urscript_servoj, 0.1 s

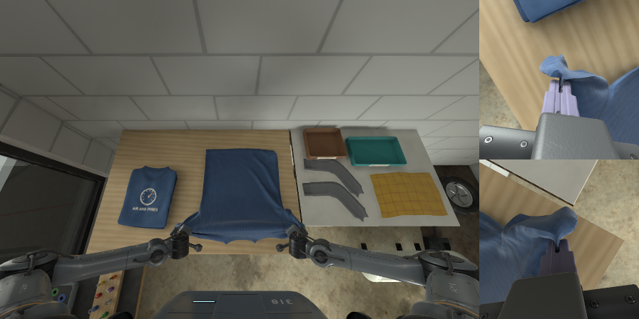R joints 14 56 -93 114 6 -75 136, 185 -281 132, 23 -29 -93, -79 -62 0, 4. L joints 15 57 -93 114 4 -74 138, 185 286 132, 23 29 -93, 79 -61 0, 3. Torso joints 786. Base. Head 0 69. Camera 216 0 1013, 36 0 -93, 0 -100 0
servoj([0.2528, 0.9751, -1.6241, 1.9852, 0.1010, -1.3055, 2.3790]) # right
rq_move(245) # right
servoj([0.2545, 0.9872, -1.6188, 1.9870, 0.0695, -1.2965, 2.4149]) # left
rq_move(247) # left
set_torso([0.786])
set_base([0.000, 0.000, 0.0000])
set_head([-0.0001, 1.1988])

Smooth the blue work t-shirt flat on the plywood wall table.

servoj([0.3171, 0.9526, -1.7270, 1.9612, 0.1736, -1.3181, 2.3735]) # right
rq_move(255) # right
servoj([0.3179, 0.9671, -1.7205, 1.9670, 0.1449, -1.3109, 2.4051]) # left
rq_move(255) # left
set_base([0.000, 0.000, 0.0001])
